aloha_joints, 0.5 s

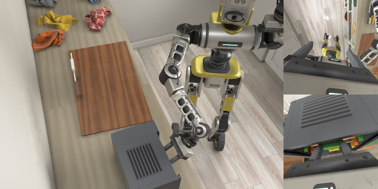R joints 91 18 -107 53 52 -88 -74, 650 -296 164, 32 -69 -65, -91 -42 0, 51. L joints 159 14 -114 66 -28 116 -129, 330 88 565, 0 0 -100, 0 -100 0, 110. Torso joints 470. Base. Camera 1242 -345 1330, -63 -5 -78, -8 100 0
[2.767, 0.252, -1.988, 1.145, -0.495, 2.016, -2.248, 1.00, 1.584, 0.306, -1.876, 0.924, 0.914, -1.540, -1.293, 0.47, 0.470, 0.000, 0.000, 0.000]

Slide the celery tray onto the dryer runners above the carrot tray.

[2.767, 0.252, -1.988, 1.144, -0.495, 2.016, -2.249, 1.00, 1.573, 0.309, -1.874, 0.888, 0.908, -1.510, -1.316, 0.56, 0.470, 0.000, 0.000, -0.001]
